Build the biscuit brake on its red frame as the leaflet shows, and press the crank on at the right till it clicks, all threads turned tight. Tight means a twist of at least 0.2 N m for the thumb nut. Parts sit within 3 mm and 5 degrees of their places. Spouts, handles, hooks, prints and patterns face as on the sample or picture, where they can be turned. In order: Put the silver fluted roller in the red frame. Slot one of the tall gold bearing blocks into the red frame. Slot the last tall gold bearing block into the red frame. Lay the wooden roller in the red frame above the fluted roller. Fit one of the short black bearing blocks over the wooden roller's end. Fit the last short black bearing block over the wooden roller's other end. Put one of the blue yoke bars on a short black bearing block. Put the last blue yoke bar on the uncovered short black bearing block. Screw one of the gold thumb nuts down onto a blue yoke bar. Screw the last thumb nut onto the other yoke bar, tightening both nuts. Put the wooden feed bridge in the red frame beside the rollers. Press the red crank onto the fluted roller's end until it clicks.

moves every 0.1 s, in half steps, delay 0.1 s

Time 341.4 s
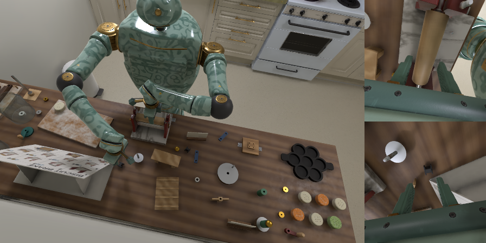C561 R447728327494600502460500408044e402661378 L480719374500600499515501599050e549652353

R521448519 L516482413500458500500
R519452518 L526512401500454500500
R514470510 L540530403500454500500
R506492500 L553538416500454500500
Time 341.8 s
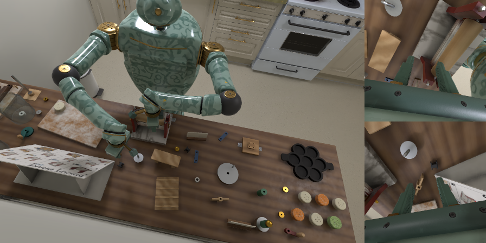C561 R451718330494600502460500408044e402655379 L484717358500600499487500599044e556651354

R495520490 L572544436500454500500
R486542485 L587546455500454500500
R481552482 L598544482500454500500
R481552482 L602540502500454500500
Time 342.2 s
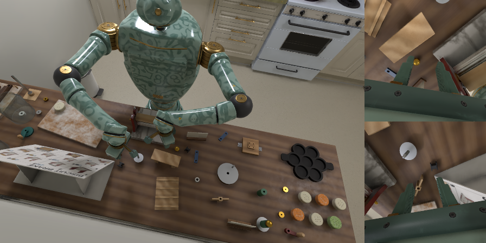C561 R450721329494600503461500408044e403657378 L499726343500600500454500589044e569657356

R481550486 L600536516500454500500
R481546486 L592532520500458500500
R485532489 L568524516501470498500
R492520493 L542514513501482498500
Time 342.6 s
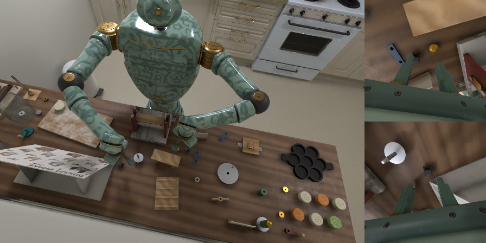C561 R446733325494600503460500408044e403666378 L521734345499600500427499568044e589661365

R494510498 L519506506500490500500
hold
R500498500
hold
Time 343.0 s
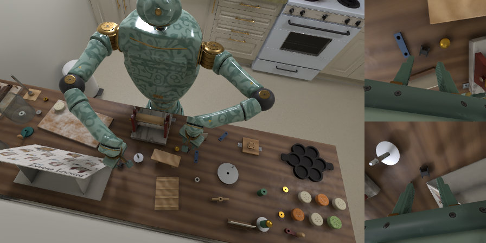C561 R445736324494600503460500408044e403668378 L527736346499600500421499561044e594662368

R500500500
R501510502 L499498502
R501522502
R499538502
R499552502500502500500
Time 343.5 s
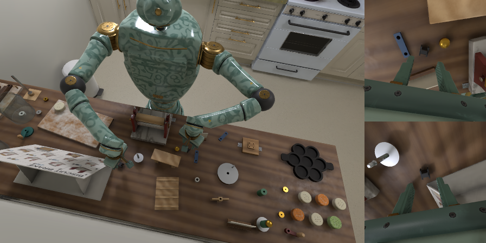C561 R445738324494600503460500408044e404669378 L527736346499600500421499561044e594662368

R499550502
R499542502
R499530504
R498518501
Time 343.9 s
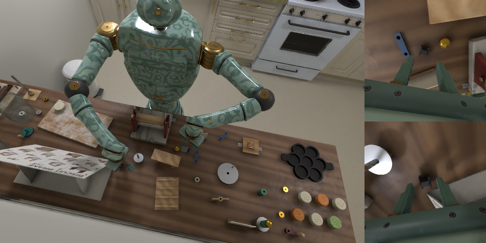C561 R445749324494600503460500409044e405676378 L527736346499600500421499561044e594662368

R498508501
hold
hold
R500498500500500500460
